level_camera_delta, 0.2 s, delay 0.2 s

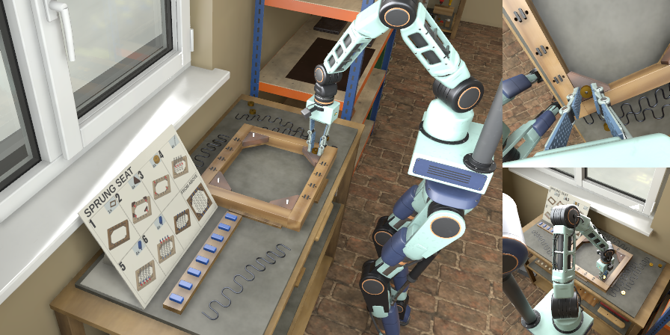R 275 990 1437, -1 100 0, -84 0 54, 24. Base. Camera 1070, 3 60 80, 100 -5 0

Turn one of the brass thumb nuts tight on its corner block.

R499500499499579500495 B500500500
